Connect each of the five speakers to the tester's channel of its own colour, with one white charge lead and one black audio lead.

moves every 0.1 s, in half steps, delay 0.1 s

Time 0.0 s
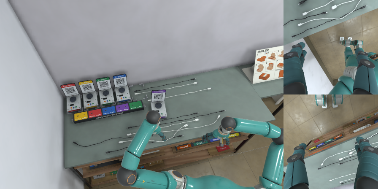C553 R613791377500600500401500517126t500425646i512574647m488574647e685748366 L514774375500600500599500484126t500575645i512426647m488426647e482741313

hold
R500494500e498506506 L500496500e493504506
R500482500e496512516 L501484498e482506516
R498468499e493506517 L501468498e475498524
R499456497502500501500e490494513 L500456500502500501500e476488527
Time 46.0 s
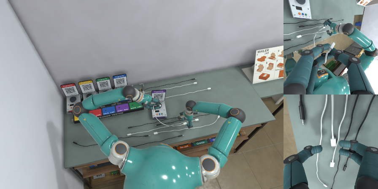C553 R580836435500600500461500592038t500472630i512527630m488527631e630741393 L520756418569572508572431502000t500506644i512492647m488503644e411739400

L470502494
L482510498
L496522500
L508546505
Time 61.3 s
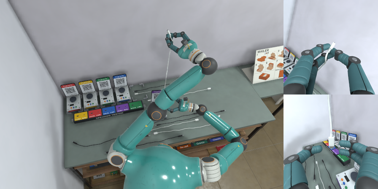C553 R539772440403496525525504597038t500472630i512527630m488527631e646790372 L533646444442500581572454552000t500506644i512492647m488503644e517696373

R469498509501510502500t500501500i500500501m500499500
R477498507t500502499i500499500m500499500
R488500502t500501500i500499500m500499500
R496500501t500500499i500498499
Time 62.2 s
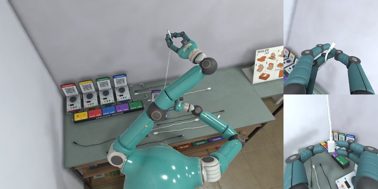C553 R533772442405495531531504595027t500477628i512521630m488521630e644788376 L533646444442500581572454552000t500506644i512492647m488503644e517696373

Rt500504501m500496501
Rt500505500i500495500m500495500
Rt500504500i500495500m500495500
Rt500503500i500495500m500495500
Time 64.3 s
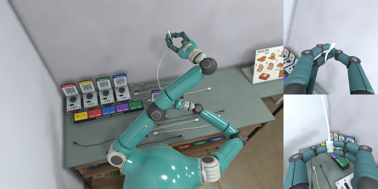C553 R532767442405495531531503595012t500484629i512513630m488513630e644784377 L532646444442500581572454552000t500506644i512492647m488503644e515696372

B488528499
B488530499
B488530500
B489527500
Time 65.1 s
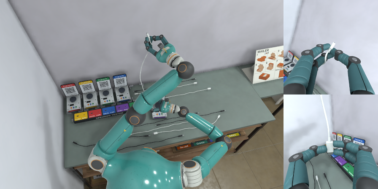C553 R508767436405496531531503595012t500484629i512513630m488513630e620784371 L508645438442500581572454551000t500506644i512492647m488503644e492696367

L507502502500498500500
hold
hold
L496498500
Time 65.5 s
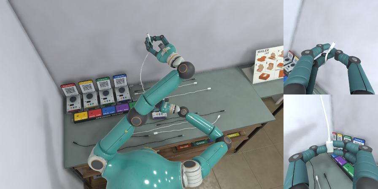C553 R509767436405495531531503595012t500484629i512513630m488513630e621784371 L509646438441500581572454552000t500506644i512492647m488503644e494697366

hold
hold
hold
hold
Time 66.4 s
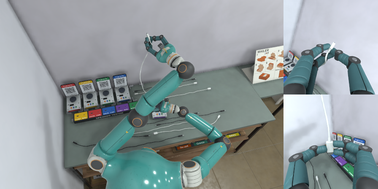C553 R509767436405495531531503595012t500484629i512513630m488513630e620787371 L509646438441500581572454552000t500506644i512492647m488503644e495698366

Re475550497
R501500502e471554496
R501500502e464558496 Le498500501
R501500502500502500500e464552496
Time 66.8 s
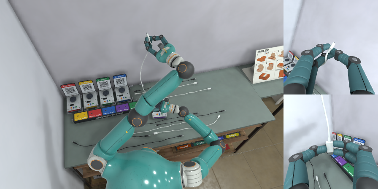C553 R509767436405495531530503595012t500484629i512513630m488513630e614798370 L508646438441500581572454552000t500506644i512492647m488503644e496698365

Re478530498
hold
hold
R491502499 L486512509491500504500e451474529
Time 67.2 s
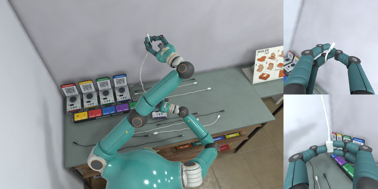C553 R509767436405495531531503595012t500484629i512513630m488513630e609805370 L508646438441500581572454552000t500506644i512492647m488503644e496698365

R481506501 L471528519481498507500e420462547
R469510503 L450542527474496510500e411470548
R465512503 L444552528468498512500e418478548
R466514500503502497500 L443556526464498513500e419484539
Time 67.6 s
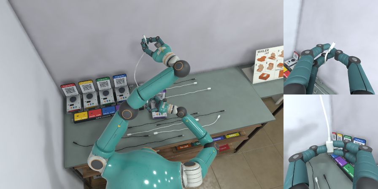C553 R505768436405495531531503595012t500484629i512513630m488513630e608805371 L503651441440506580573464558000t500506644i512492647m488503644e482692373

R467510502505504492500 L444556521464500513500e426480519
R467510502507504489500 L441558520463500514500e429478505
R467514502507504489500 L440560523462502512500e436484505
R467510502507504489500 L442558522464504512500e437490509
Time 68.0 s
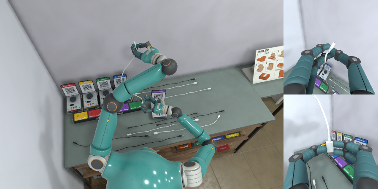C553 R497771437406499533533499594012t500484629i512513630m488513630e606803375 L490665446438520576575489565000t500506644i512492647m488503644e465688379

R467512502507506489500 L442560522464504512500e440496512
R467510502507506489500 L441558520461504510500e443500513
R467510502507504489500 L441558518461506510500e444504515
R467512502506504487500 L441560520463508510500
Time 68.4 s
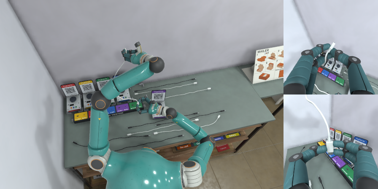C553 R490774437407505537536491593012t500484629i512513630m488513630e602800379 L477678451438535570577514562000t500506644i512492647m488503644e451686381

R467514502506504487500 L442560522463508510500
R467510502507504489500 L441558518465510509500
R467512502507504489500 L441560518464510507500
R467510502507504489500t500504499i500495498m500495498 L441560518464512507500
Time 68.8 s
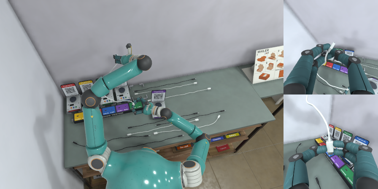C553 R482777438409512539537483591012t500484629i512513630m488513630e596801383 L464692455439549562579536549000t500506644i512492647m488503644e438689385

R467510502507504489500 L441560518462512508500
R467512502506502487500 L441560518464514507500
R467512502506502487500 L443560519465514505500
R467510502507504489500 L441560518465516505500
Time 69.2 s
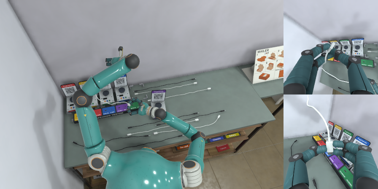C553 R475779438411518542538475589012t500483629i512512630m488512630e589801387 L451705458442561553581551529000t500506644i512492647m488503644e426694389

R467512502507504489500 L441562518465516505500
R467510502506502487500 L440562516465518503500
R467510502506502487500 L442560516467518502500
R466512500506502487500 L440560516467518502500
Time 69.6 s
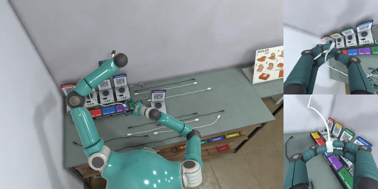C553 R467782439414524545537468587012t500483629i512512630m488512630e581800390 L438719462446573542581558504000t500506644i512492647m488503644e416701391

R466512500506502487500 L440562516466520500500
R467512502506502487500 L440562516468522499500
R467510502507502489500 L442562516470522499500e470522501
R467512502506502487500 L442562516469522497500e475522503
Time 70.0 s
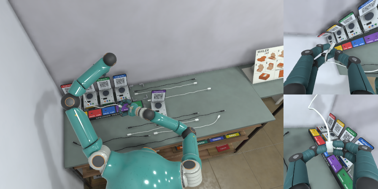C553 R459785439418531548534459585012t500483629i512512630m488512630e572797393 L423735466452583530579555474000t500506644i512492647m488503644e406708393

R467512502506502487500 L441560514469522497500
R467512502506502487500 L439562514469524497500
R466510500506500487500 L440564516470524494500
R467510502504500488500 L437566515474520495500
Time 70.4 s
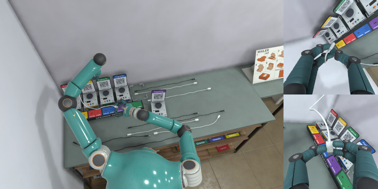C553 R451788440422536550531452582012t500483629i512512630m488512630e564794396 L410749469459589517573544448000t500506644i512492647m488503644e402715394

R467512502504502488500 L435570514481516496500
R467512502506502487500 L430574514490510497500
R466512500506500487500 L428578512497504499500
R464512501504500488500 L426580513
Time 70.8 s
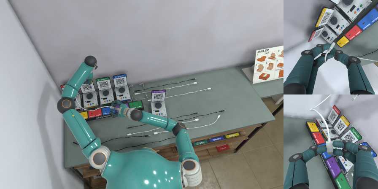C553 R445790440425541552527447581012t500483629i512512630m488512630e558791397 L398763471463592510569535437000t500506644i512492647m488503644e397721395

R467512502504500488500 L428582512
R467510502506500487500 L427582510500500500500
R467510502506500487500 L427580510
R467512502503500486500 L426582509e488528502
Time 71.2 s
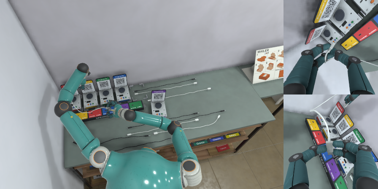C553 R437793441429546554522442579012t500483629i512512630m488512630e549787398 L381781474463592510569535436000t500506644i512492647m488503644e392729394

R467512502503500486500 L427584506
R466510500504500488500 L429582505500502500500
R466512500504500488500 L428584502
R465512503502500489500 L430584496
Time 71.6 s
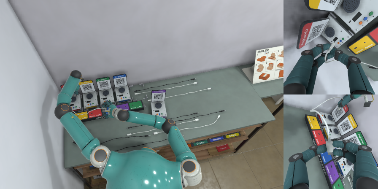C553 R430796441434552555516438577012t500483629i512512630m488512630e540782398 L365799475463592510569535436000t500506644i512492647m488503644e389736396

R465512503502500493500 L434582489
R470510501 L448566481
R478508500502500499500 L468546478
R489504500 L485524484
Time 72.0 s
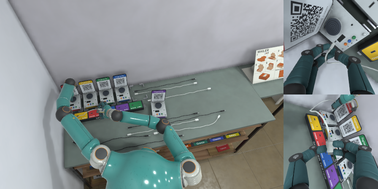C553 R423798442437554556512436576012t500483629i512512630m488512630e532779396 L351816473463592510569535436000t500506644i512492647m488503643e387745396

hold
hold
hold
hold
L494512500499498496500
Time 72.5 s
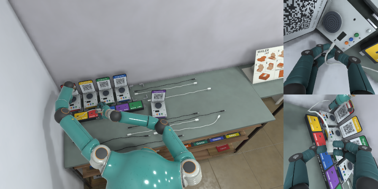C553 R421799442437554556512436576012t500483629i512512630m488512630e530779395 L349819471463592510569535436000t500506644i512492647m488503643e385746395

Rt500505497i500497498m500497499 L487522500500496494500
L492524501500496496500
L498518501
L501512502
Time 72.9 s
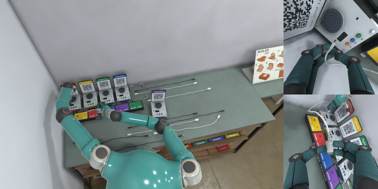C553 R421799442437554556512436576012t500483629i512512630m488512630e530779395 L348823471465593509571533438000t500506644i512492647m488503643e386749396

L500508500
hold
hold
L500500500
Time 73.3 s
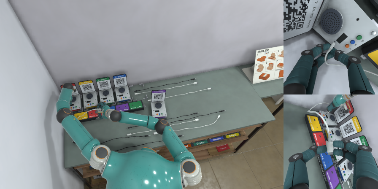C553 R421799442437554556512436576012t500484629i512512630m488512631e530779395 L348825471465593510571533438000t500506644i512492647m488503643e386750397

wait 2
L500504500
L498508501501502497500
L498508501
L497506499
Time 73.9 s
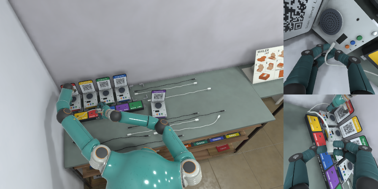C553 R421799442437554556512436576012t500484629i512512630m488512631e530779395 L347826471467594510571532437000t500506644i512492647m488503643e386750397

L499508498
L500510500
L500508500
hold
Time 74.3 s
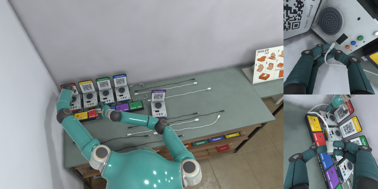C553 R421799442437554556512436576012t500484629i512512630m488512631e530779395 L347827471466594511571533438000t500506643i512491647m488503644e386751397

hold
hold
L502510499
L502514499
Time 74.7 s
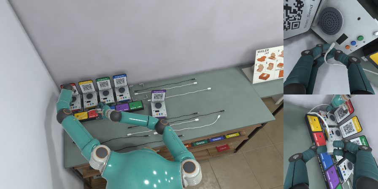C553 R421799442437554556512436576012t500484629i512512630m488512631e530779395 L347827471466594511571533438000t500505643i512491647m488503644e386751397

L504516499
L504520499
hold
hold
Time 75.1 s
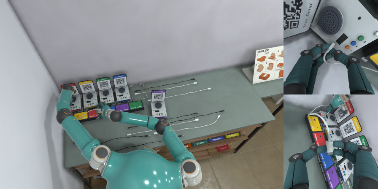C553 R421799441437554556512436576012t500484629i512512630m488512631e530779395 L347828471466593511571533438000t500503642i512490647m488503643e386751396

hold
hold
hold
L502508499
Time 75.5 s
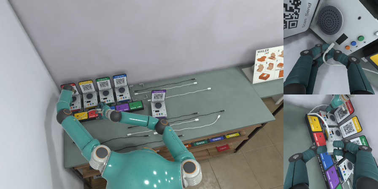C553 R421799441437554556512436576012t500484629i512512630m488512631e530779395 L347828471466593511571533438000t500502641i512489647m488503643e386751396

Rt500504499m500496498 L502502499
L500494500
L500486500
L497476499
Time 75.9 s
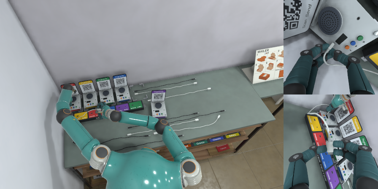C553 R421799442437554556512436576012t500483629i512512630m488512630e530779395 L347827471467594510571532437000t500503642i512489647m488503643e386751396

L499472498
L500482500
hold
hold
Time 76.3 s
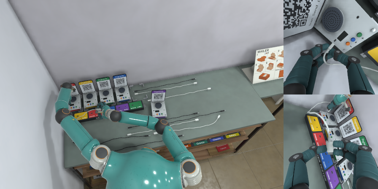C553 R421799442437554556512436576012t500483630i512512630m488512630e530779395 L347823471467594510571532438000t500503642i512489647m488503643e385749395

L500500500
hold
hold
hold
hold
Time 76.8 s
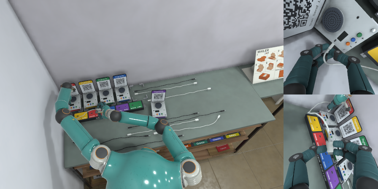C553 R421799442437554556512436576012t500483630i512512630m488512630e530779395 L347823471467594510571532437000t500503642i512489647m488503643e386749396

L506506500504500509500
L511512500508502516500
L509510501507502512500
L503506501
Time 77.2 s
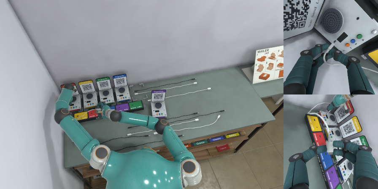C553 R421799442437554556512436576012t500483630i512512630m488512630e530779395 L348824471461591513569538438000t500503642i512489647m488503643e384747394

Rt500505497i500497499 L500506500
hold
hold
hold
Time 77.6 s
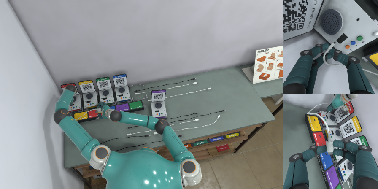C553 R421799442437554556512436576012t500484629i512512630m488512630e530779395 L348825471459590514568540439000t500503642i512489647m488503643e384747394

L504500500e505492502
Re499506498 L507502502
L503506501
L497510497
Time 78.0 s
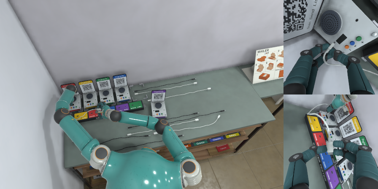C553 R421799442437554556512436576012t500484629i512512630m488512630e530779395 L349825471459590514568540438000t500503642i512489647m488503643e385746394

hold
hold
hold
hold
L498500501
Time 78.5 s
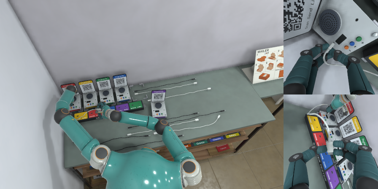C553 R421799442437554556512436576012t500484629i512512630m488512630e530779395 L349826471459590514568540438000t500503642i512489647m488503643e385747394

L498502501
L496506501
L496506500
hold
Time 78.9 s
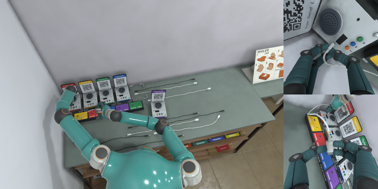C553 R421799442437554556512436576012t500484629i512512630m488512630e530779395 L348827471459590514568540439000t500503642i512489647m488503643e385747395

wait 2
L500502500
L499504498
L499504498499500503500
hold
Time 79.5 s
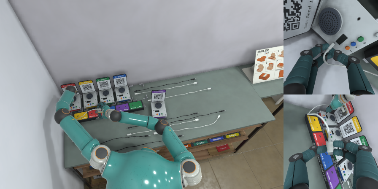C553 R421799442437554556512436576012t500484629i512512630m488512630e530779395 L348828471459590514568541439000t500503642i512489647m488503643e385748395

L500500500500500500500
hold
hold
L497504499
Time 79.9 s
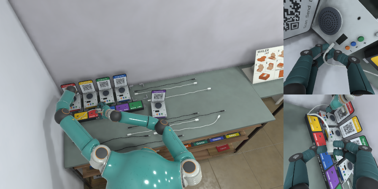C553 R421799442437554556512436576012t500484629i512512630m488512630e530779395 L348828471458590514567541438000t500503642i512489647m488503643e385748395

L496506500499500498500
hold
hold
hold
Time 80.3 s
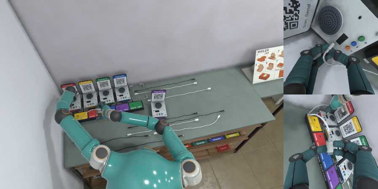C553 R421799442437554556512436576012t500484629i512512630m488512630e530779395 L347828471459590514568540438000t500503642i512489647m488503643e385748395

L500506500
L503508501
L503508501500500500500
hold
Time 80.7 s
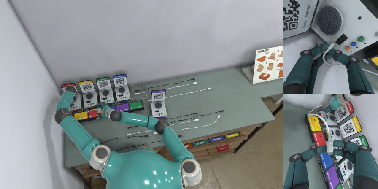C553 R421799442437554556512436576012t500484629i512512630m488512630e530779395 L348828471459590514568540439000t500503642i512489647m488503643e385748395

hold
L500510500
Rt500504499i500496498 L501514497
L501518497
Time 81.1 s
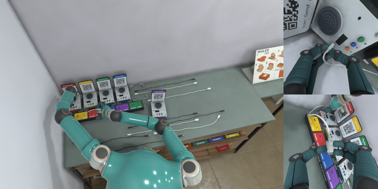C553 R421799442437554556512436576012t500484629i512512630m488512630e530779395 L348829471459590515568541439000t500502642i512489647m488503643e385749395

L501520497
hold
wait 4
L499514498
L497516499
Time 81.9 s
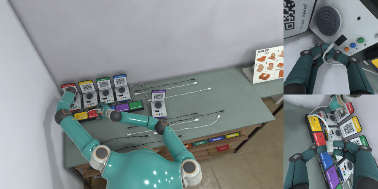C553 R421799441437554556512436576012t500483630i512512630m488512630e530780395 L348830471459590515568541439000t500502641i512489647m488503643e385749395

hold
L497514499
L497510499
L497504499
L497498499
L497496499
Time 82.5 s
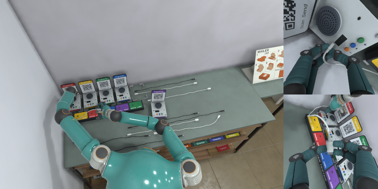C553 R421799442437554556512436576012t500483630i512512630m488512630e530780395 L348830471459590515568541439000t500503642i512489647m488503643e385749395

L499496498
L500496500
hold
hold
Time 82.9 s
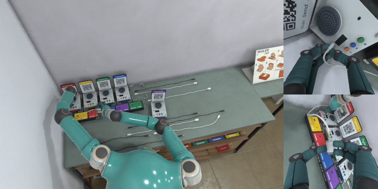C553 R421799442437554556512436576012t500483630i512512630m488512630e530779395 L347829471459590514568540438000t500503642i512489647m488503643e385749395

L500502500
L500508500t500479486
Lt500487492i500519490m500507495
Lt500504500i500503497m500490501
